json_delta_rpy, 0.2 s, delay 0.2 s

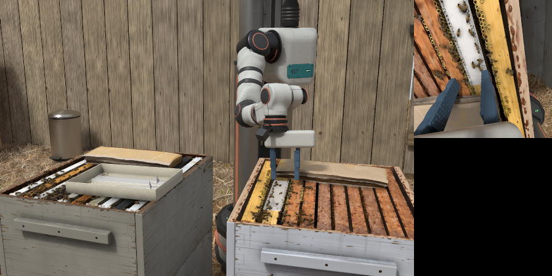R 482 -350 617, 17 -7 -98, -64 -76 -6, 48. Camera 1415 -1017 987, -87 43 -23, 45 90 0

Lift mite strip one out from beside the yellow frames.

{"arm": {"position": {"x": 1.7, "y": 1.9, "z": -1.7}}}
